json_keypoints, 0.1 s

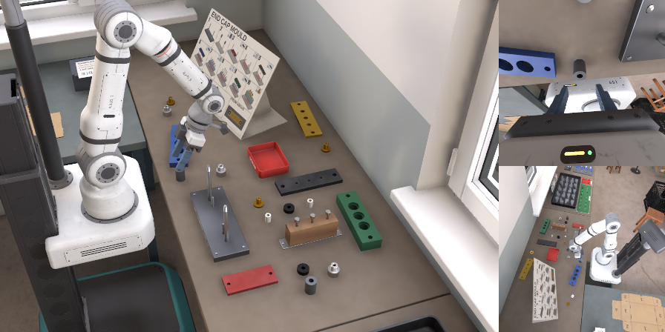R 282 67 821, -48 -1 -88, 1 -100 0, 53. Base. Camera 69 -1370 2015, 22 73 -65, 96 -29 0
{"arm": {"points": [339.0, 68.1, 926.1, 281.6, 103.8, 820.5, 282.1, 31.1, 820.7]}, "base": [0.0, 0.0, 0.000]}

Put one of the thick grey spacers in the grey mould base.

{"arm": {"points": [340.4, 69.2, 915.0, 283.0, 105.0, 809.4, 283.5, 32.3, 809.5]}, "base": [0.1, 0.0, 0.000]}
